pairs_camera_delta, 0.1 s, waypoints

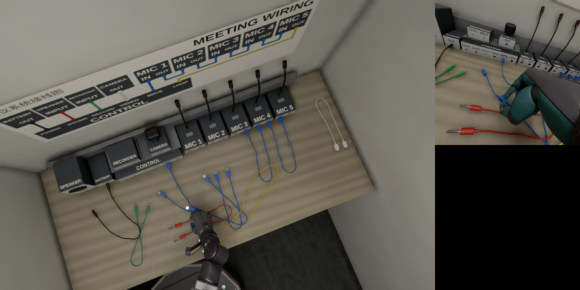R -104 312 1277, -37 22 90, -11 -98 19, 0, tips 16 35 119, 17 59 121, 6 35 85, -9 31 77, -18 32 69. Base. Camera 1404, 0 -18 -98

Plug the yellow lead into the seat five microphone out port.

position x=+57 y=+75 z=+8 rotation rx=-0.2 ry=-1.7 rz=-17.3 grip=+13 thumb thumb_x=-1 thumb_y=-10 thumb_z=+3 index index_x=-1 index_y=+11 index_z=+2 middle middle_x=+0 middle_y=+1 middle_z=+2 ring ring_x=+0 ring_y=+0 ring_z=+1 little little_x=+0 little_y=+0 little_z=+2 | base forward=-1 left=+1 turn_left=+0.0
